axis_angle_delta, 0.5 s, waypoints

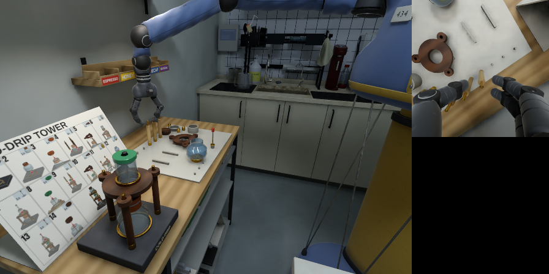R 912 -506 143, -1 0 -100, 96 29 -1, 47, tips 0 -36 176, 15 34 178, -15 34 178. Base. Camera 873 518 492, -21 -89 -40, -97 23 1

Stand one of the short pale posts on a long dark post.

position: -0.1 0.0 -3.2; rotation: 0.05 0.01 1.00 1.4; gripper: 3.1; thumb: 0.0 0.8 0.0; index: 0.0 -0.9 0.0; middle: 0.0 -0.9 0.0
